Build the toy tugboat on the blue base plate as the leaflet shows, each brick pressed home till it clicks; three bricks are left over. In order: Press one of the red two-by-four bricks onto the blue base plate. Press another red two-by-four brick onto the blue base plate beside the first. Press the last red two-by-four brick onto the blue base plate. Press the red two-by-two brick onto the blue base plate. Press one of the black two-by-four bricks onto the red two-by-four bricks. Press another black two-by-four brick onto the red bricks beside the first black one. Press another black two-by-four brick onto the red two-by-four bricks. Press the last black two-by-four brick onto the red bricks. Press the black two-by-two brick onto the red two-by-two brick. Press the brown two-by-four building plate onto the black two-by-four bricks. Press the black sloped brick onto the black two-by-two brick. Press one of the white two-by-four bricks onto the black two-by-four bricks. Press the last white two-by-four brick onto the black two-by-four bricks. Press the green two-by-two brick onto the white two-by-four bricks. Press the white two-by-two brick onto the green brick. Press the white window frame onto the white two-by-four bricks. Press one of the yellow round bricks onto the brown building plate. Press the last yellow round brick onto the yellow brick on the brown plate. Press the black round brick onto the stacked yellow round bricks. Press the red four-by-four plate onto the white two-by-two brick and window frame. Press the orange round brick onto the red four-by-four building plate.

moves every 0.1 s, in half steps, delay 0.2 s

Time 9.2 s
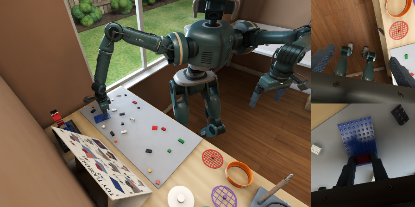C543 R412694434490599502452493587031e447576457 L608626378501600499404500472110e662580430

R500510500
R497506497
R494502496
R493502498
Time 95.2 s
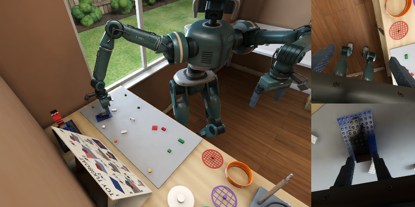C543 R415692437502600500452501588037e447575464 L608626378501600499404500472110e662580430

hold
R500500500500500500479
hold
hold
hold
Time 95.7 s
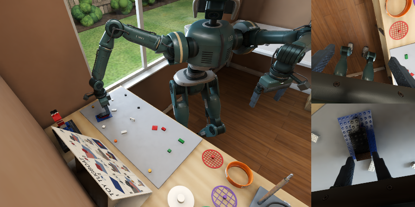C543 R415691437504600501452501588036e447575464 L608626378501600499404500472110e662580430

hold
hold
R500502500
R500510500
R502518499
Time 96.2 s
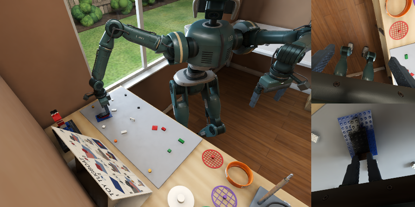C543 R415691437504600501452501588016e447575464 L608626378501600499404500472110e662580430

R504526501
R507536502501498497500
R507538502
hold
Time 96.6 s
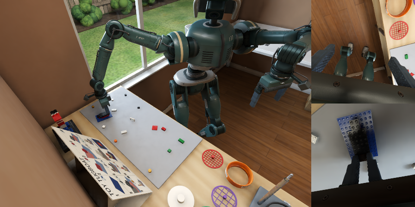C543 R415692437503600501452501588016e446576464 L609626378500600499404500472110e662580430

hold
R504518501501500497500
R500502500500500500500
R500494500499500503500
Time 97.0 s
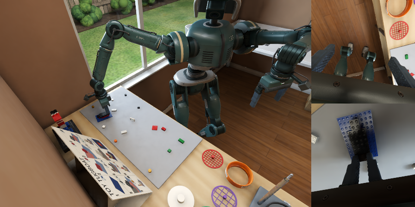C543 R415692437503600501452501588016e446576464 L609627378500600499404500472110e662580430

R500486500496504506500
R514484504497518505500
R528486508501532502510
R542488512501548502500
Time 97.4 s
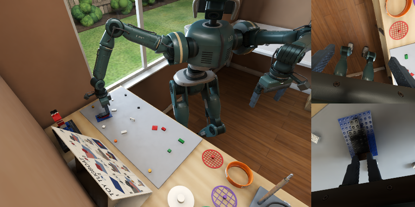C543 R416690437500600499454501589016e447574465 L608626378501600499404500472110e662580430

R551490515500558500500e519464487
R556492515500562500500e519468487
R556496515500562500500e517474486
R556498515500562500500e515476480
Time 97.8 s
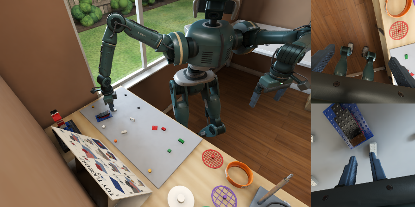C543 R427688440500600499495501600026e452565462 L608626378501600499404500472110e662580430

R556500515500562500500e514480479
R556504515500562500500e513484475
R557506515500562500500e512490471
R556506515500562500500e510492467
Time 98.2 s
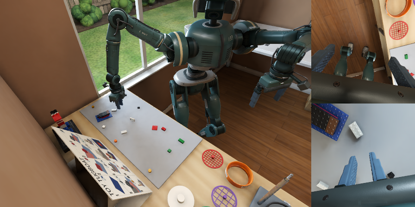C543 R437688443499600500535501594026e454561458 L608626378501600499404500472110e662580430

R556508515500562500500e508496461
R555510514500562500500
R556512515500562500500
R556516515500562500500e503516453
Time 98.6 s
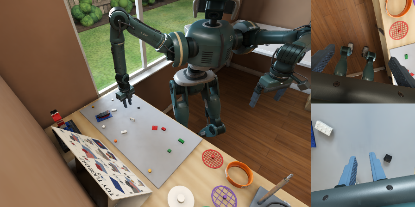C543 R451689446499600500576501565026e457560448 L608626378501600499404500472110e662580430

R553516514500560500500e501522453
R542516512499550498500e500522460
R530512509500538500500
R518508505500522500500
